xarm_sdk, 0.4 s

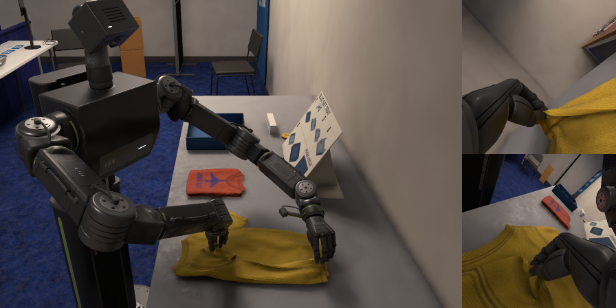R 372 66 32, 0 0 -100, -60 80 0, 0, tips 11 32 105, 18 41 105, 4 41 105, -11 38 102, -23 40 92. L 660 160 60, 39 -42 -82, -56 60 -57, 0, tips 11 -35 104, 18 -40 105, 3 -42 106, -10 -38 102, -24 -40 92. Base. Camera 939 -651 808, -51 73 -46, 82 58 1
right.set_servo_cartesian([372.1, 66.0, 32.2, -180.0, -0.2, -143.1])
right.set_gripper_position(0)
right.move_thumb(11.4, 31.6, 104.9)
right.move_index(17.8, 41.4, 105.2)
right.move_middle(4.2, 41.4, 105.3)
right.move_ring(-11.0, 38.3, 102.5)
right.move_little(-22.9, 39.6, 92.0)
left.set_servo_cartesian([660.2, 160.3, 59.6, -145.1, -0.2, -137.2])
left.set_gripper_position(0)
left.move_thumb(11.0, -34.8, 103.8)
left.move_index(18.4, -40.2, 104.8)
left.move_middle(2.6, -41.6, 105.9)
left.move_ring(-10.4, -38.0, 102.0)
left.move_little(-23.6, -40.0, 92.0)
base.move(0.0, 0.0, 0.0)

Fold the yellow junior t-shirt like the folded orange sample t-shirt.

right.set_servo_cartesian([372.0, 66.1, 32.3, -180.0, -0.1, -143.1])
right.move_thumb(18.6, 71.1, 80.4)
right.move_index(15.3, 20.2, 93.5)
right.move_middle(4.4, 31.0, 99.3)
right.move_ring(-10.9, 39.1, 102.4)
right.move_little(-22.9, 40.3, 92.0)
left.set_servo_cartesian([661.3, 157.0, 40.9, -145.8, -0.1, -137.2])
left.set_gripper_position(5)
left.move_thumb(18.4, -69.9, 81.2)
left.move_index(14.7, -18.6, 92.6)
left.move_middle(4.8, -28.5, 98.3)
left.move_ring(-10.3, -37.7, 101.7)
base.move(0.1, 0.0, 0.0)
